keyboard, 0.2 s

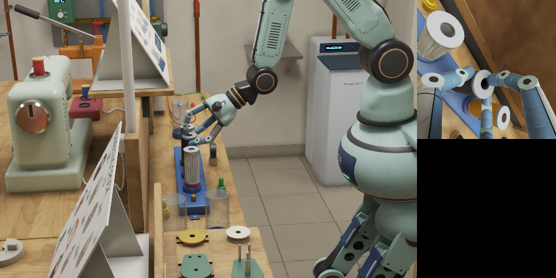R -66 625 1591, -80 59 -13, -43 -40 81, 28, tips 0 -29 146, 9 5 140, -24 14 146. Base. Camera 747, -1 37 93, 100 2 0

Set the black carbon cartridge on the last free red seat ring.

> f5 x15 middle -1 0 0
